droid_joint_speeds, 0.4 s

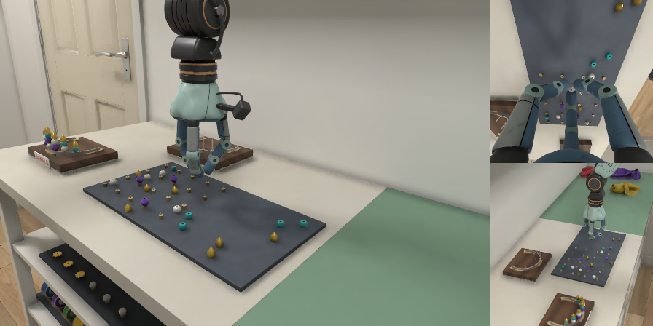R joints 0 29 113 -1 30 -152, 440 3 83, 1 0 -100, -89 46 -1, 9, tips 0 -12 147, 11 6 146, -11 7 146. Torso joints 286. Base. Camera 57 -414 303, 72 60 -35, 65 -76 4

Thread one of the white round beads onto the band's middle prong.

[-0.37, 0.28, -0.74, -0.08, 0.49, 0.07, 1.00, 0.000, 0.000, 0.000, 0.000, 0.000, 0.000, 0.000, 0.000, 0.000, 0.000, 0.000, 0.000, 0.000]
